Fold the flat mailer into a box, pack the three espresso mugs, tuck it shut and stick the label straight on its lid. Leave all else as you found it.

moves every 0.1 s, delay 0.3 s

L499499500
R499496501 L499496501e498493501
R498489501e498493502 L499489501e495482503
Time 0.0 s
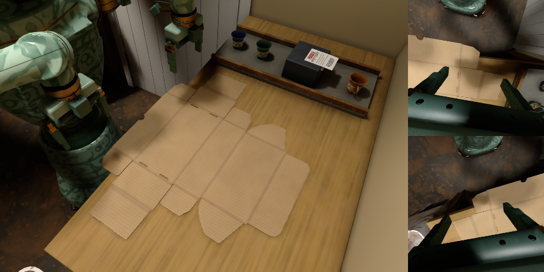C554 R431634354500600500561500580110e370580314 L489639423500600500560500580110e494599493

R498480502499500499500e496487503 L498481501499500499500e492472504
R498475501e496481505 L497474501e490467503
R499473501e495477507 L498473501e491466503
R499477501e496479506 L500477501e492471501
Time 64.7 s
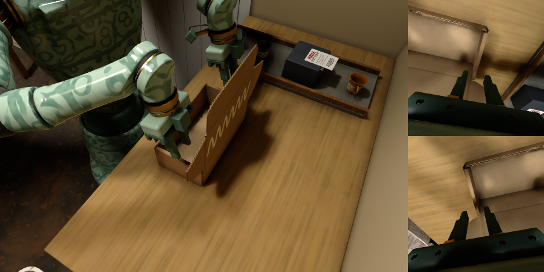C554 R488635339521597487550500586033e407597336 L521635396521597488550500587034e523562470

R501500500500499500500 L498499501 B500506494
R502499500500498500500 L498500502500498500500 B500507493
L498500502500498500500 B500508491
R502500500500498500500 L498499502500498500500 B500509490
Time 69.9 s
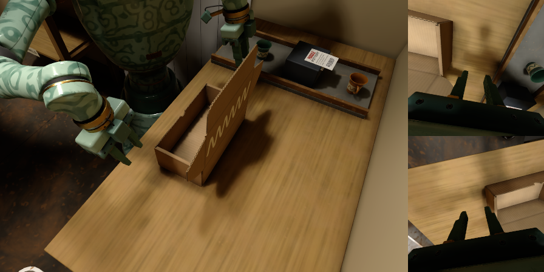C554 R461633336530595503546483587036e387601373 L533635420521597487550501587034e566552475

L533499505501499499514e517523524
L534499500501499500500e511517519
L535499498500499500508
L534499497500494498500
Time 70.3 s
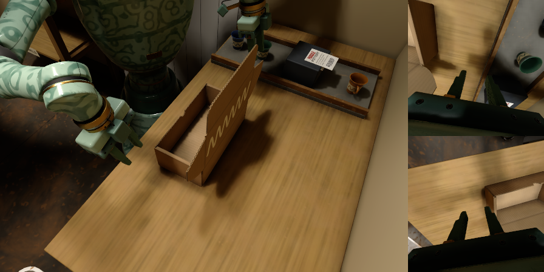C554 R462633336529596503545483587036e388601373 L546635425521597488550500587050e575562487

L534499497501487496509e503508502
L534499497501483495500e502505499
L534499498500481495508e500503496
L534498498500481494500e499500494
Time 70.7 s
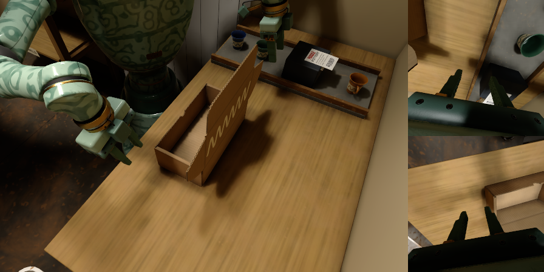C554 R462633336529596503545483587036e388601373 L560635424524597490542499591067e577566492

L534499498501481494500e500504492
L534498497501481495500e500505491
L534499497501481495500
L534498497500481494500
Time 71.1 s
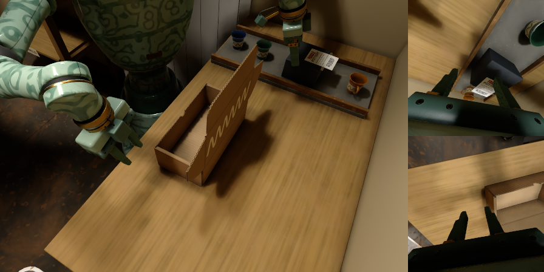C554 R462633336529596503545483587036e388601373 L575635423532595499516495599075e578568490

L533499497500481494500
L533499497500481494500
L534499497501481495500
L534498497501481495500
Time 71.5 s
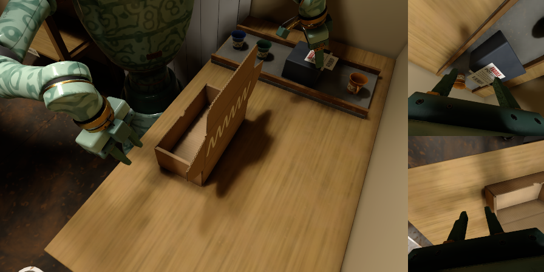C554 R462633336529596503545483587036e388601373 L589635422538592510487494599075e577568485

L533499497500482495500e497509481
L533500497500482494500e497511481
L533502498501482495500e494512477
L533504498501482495500
